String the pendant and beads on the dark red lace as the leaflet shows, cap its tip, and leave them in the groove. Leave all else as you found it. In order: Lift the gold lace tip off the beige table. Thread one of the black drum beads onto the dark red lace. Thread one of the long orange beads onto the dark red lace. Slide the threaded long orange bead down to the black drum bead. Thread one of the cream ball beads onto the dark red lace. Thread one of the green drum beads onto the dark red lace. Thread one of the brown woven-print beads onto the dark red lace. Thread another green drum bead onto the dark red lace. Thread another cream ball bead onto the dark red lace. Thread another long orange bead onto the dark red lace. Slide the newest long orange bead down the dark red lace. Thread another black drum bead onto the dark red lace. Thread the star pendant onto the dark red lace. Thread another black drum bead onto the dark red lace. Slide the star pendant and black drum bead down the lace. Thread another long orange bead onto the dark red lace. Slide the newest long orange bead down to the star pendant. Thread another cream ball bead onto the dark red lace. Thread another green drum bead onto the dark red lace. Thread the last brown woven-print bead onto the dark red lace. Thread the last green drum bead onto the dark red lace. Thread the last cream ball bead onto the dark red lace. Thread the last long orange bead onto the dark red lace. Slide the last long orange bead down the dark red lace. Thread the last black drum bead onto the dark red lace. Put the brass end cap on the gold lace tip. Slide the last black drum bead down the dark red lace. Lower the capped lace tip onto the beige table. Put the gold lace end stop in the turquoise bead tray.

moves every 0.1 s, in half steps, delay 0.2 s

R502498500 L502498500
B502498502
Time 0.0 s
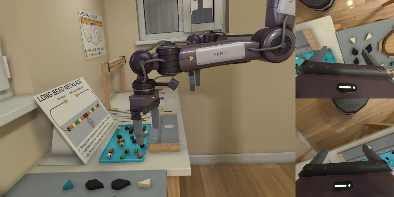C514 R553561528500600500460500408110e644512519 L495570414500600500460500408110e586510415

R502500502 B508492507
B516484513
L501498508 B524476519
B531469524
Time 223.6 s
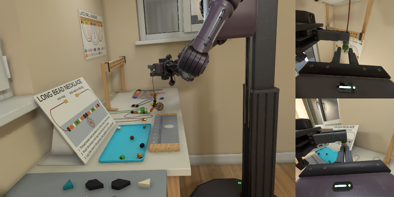C514 R502548580422500437437501578004e619503642 L502536584436501577423500436023e539521457

L502496498498500500500
L502498498498500500477
L502498498
hold
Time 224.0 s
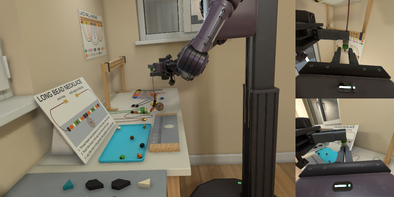C514 R502548580422500437437501578004e619503642 L502536583437501577423498437023e539521456

hold
hold
hold
hold
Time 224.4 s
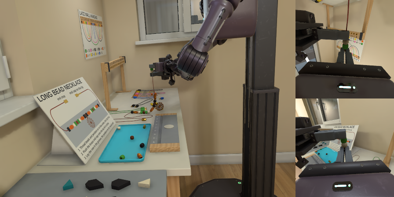C514 R502548580422500437437501578004e619503642 L502536583437502578422498437004e538521456

hold
R502498498500500500510
R502498498500500500509
hold
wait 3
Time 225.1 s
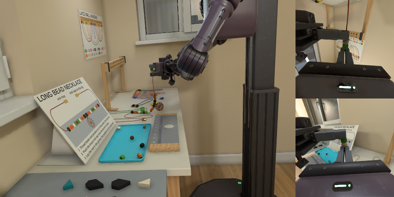C514 R502548580422500437437501578004e619503642 L502536583437502578422498437003e538521456

R502504498
R502514498502500498500
R500528498506500495500
R500548500509500491500
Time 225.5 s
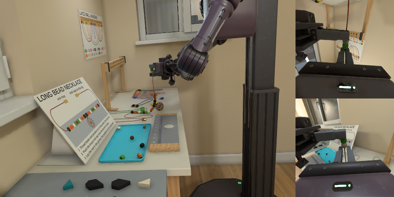C514 R502548580422500437437501578013e619503642 L502536583437502578422498437003e538521456

R498570500511500487500
R494584501512500483500
R503578508513500485500
R524550520509500491500
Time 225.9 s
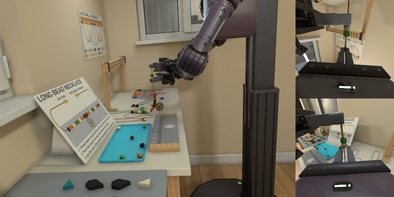C514 R501559581423508437437501578013e616506641 L502536583437502578422498437003e539521456

R543524530506500495512
R552508535e525470514
R545500530e523474510
R530498519e515482507
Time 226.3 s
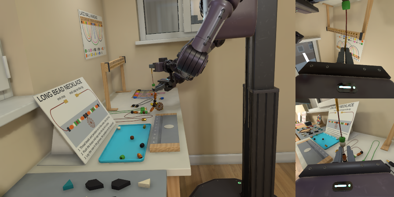C514 R506571585424519438437501578013e615505642 L502536583437502578422498437003e538521456

R515498511e506490503
R506498503
hold
hold
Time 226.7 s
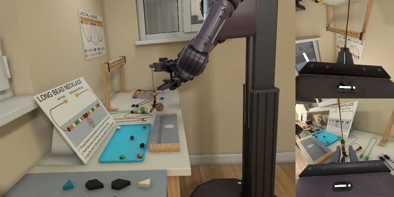C514 R513572590424519438437501578025e619501643 L502536583437501578422498437003e538521456

hold
hold
R502498496
hold
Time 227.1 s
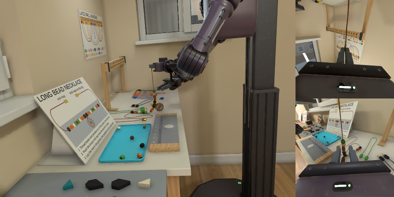C514 R513572590424519438437501578025e619501643 L502536583437502578422498437003e538521456

hold
hold
R502496498
R502488496498500500500
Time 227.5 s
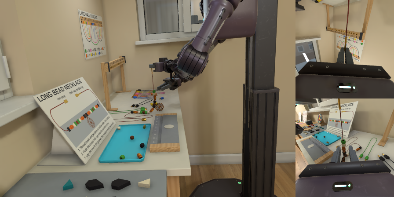C514 R513572590424519438437501578025e619501643 L502536583437502578422498437003e538521456

R500476496496500504500
R497452494493500509500
R493430491491500513500
R490414483487500515500
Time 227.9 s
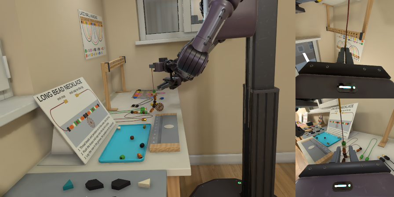C514 R513569590424517438437501578025e620500644 L502536583437502578422498437003e538521456

R484410477485500515500
R469436469491500511500
R458470462497500506500
R465488467
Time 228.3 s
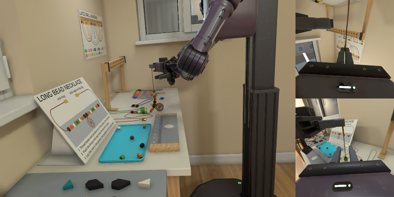C514 R510552587422503437437502578025e622496645 L502536583437501578422498437003e538521456

R480496480
R493498489
hold
hold
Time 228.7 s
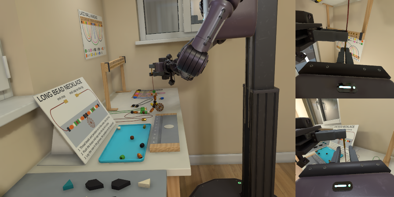C514 R502548580422500437437501578025e618502643 L502536583437502578422498437003e538521456

R502500500500500500475
hold
R502498498
hold
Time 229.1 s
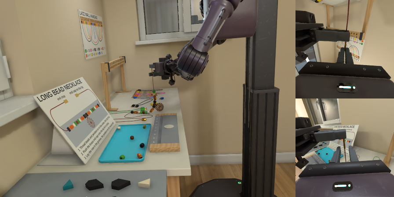C514 R502548580422500437437501578025e618502643 L502536583437501578422498437003e539521456

hold
hold
hold
hold
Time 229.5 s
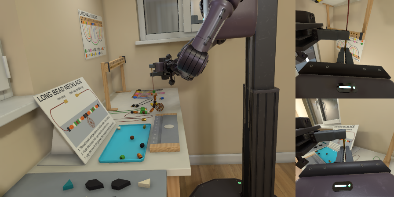C514 R502548580422500437437501578004e618502643 L502536583437501578422498437003e539521456

hold
hold
hold
hold
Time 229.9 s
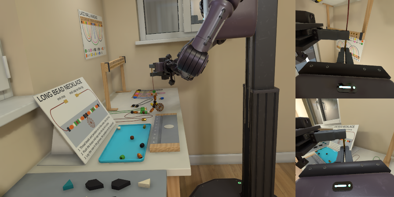C514 R502548580422500437437501578004e618502643 L502536583437501578422498437003e539521456

L502498498502500500510
L502498498502500500509
L502498498500500500500
hold
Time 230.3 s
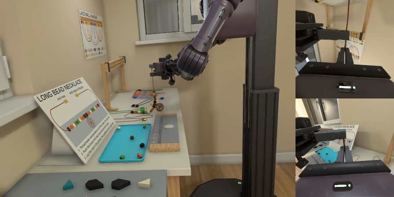C514 R502548580422500437437501578004e618502643 L502536583437501578422498437003e539521456

L502498498500500500516
L507498491500498498500
L512498483500496496500e501498492
L517504468497494490500
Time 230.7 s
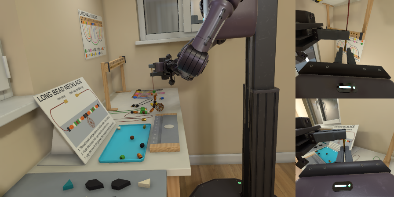C514 R502548580422500437437501578004e618502643 L502536583437501578422498437012e539521456

L521510452494490484500
L510524437494486476500
L487540429491482467500
L468552419488476461500e510486455
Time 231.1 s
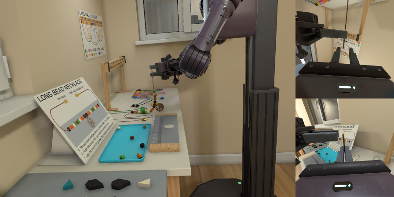C514 R502548580422500437437501578004e618502643 L505537577433508574426502433026e541521451

L463562411488474457500e505478451
R504498498 L461564407488474455500e507474447
R508496497 L463564405488474455500e509470447
R510494497 L467564407488474455500
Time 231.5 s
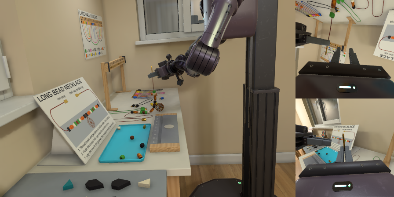C514 R502548580422500437437501578004e618502643 L500548559428534561441516421026e544518441

R510492497 L467562409488474455500
R508494499 L469558411488474457500
L471556412486476459500
L474556416486476459500
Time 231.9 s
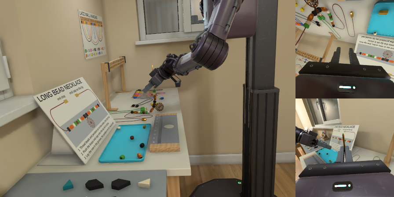C514 R503547580422500437437501578004e619501643 L491563539435563542465524409026e547512430

L474558414488476457500e512528525
L475558412488476457500e498528538
L475558410488474455500e481526550
L475560410487474453500
